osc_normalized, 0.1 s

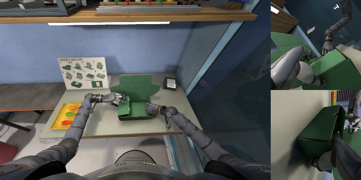R 494 -121 33, 68 -1 -73, -5 100 -6, 4, tips 16 35 124, 22 54 125, 5 54 125, -12 52 121, -28 62 109. L 487 107 114, 3 -71 -70, -3 70 -71, 78, tips 15 -1 126, 20 -91 128, 4 -97 126, -12 -94 122, -28 -95 107. Base. Head 0 50. Camera 128 1 704, 64 0 -77, 0 -100 0

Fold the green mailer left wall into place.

[0.000, 0.000, 0.000, 0.000, 0.000, 0.000, 1.00, 0.000, 0.000, 0.000, 0.000, 0.000, 0.000, 0.000, 0.000, 0.000, 0.000, 0.000, 0.000, 0.000, 0.000, 0.000, 0.002, -0.017, -0.011, 0.115, 0.008, 0.006, -0.60, 0.000, 0.000, 0.000, 0.000, 0.000, 0.000, 0.000, 0.000, 0.000, 0.000, 0.000, 0.000, 0.000, 0.000, 0.000, 0.000, 0.000, 0.000, 0.000, 0.000]
